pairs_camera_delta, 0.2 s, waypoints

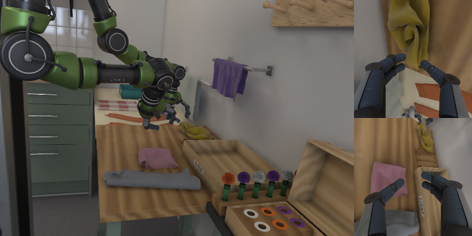R -50 17 993, 26 47 85, 84 -54 3, 35, tips 0 -27 146, 12 25 147, -12 26 147. L 26 -2 1422, 42 83 37, -88 48 -7, 31, tips 0 24 146, 12 -23 147, -12 -23 147. Camera 455, 10 -95 -28

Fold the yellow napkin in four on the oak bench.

R: position x=+0 y=+0 z=+0 grip=+1 thumb thumb_x=+0 thumb_y=+0 thumb_z=+0 index index_x=+0 index_y=+0 index_z=+0 middle middle_x=+0 middle_y=+0 middle_z=+0 | L: position x=+8 y=+15 z=+9 grip=-1 thumb thumb_x=+0 thumb_y=+0 thumb_z=+0 index index_x=+0 index_y=+0 index_z=+0 middle middle_x=+0 middle_y=+0 middle_z=+0
